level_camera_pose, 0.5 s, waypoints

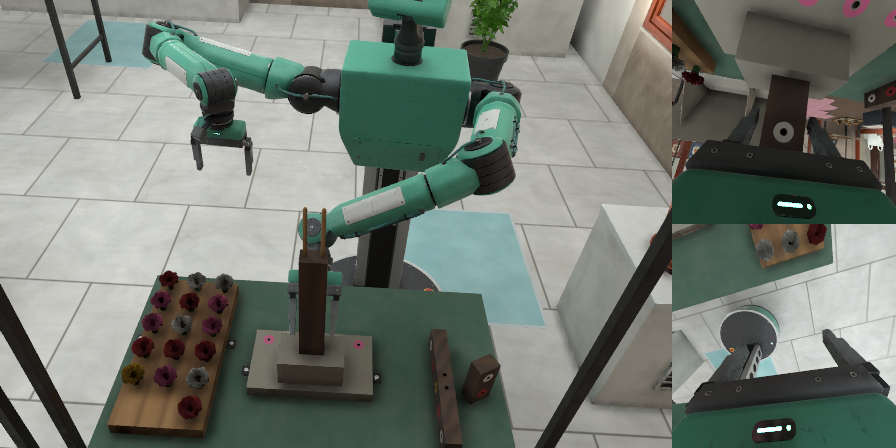R -238 746 1075, 0 100 0, -99 0 12, 110. L -12 887 702, -3 62 -79, 100 0 -3, 71. Base. Camera 1845, 3 65 76, 100 -4 0
R440687519500600500401500512110 L497722425497562421600500497071 B500500500

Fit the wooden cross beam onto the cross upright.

R440686519500600500401500512110 L497718431498562422600500498072
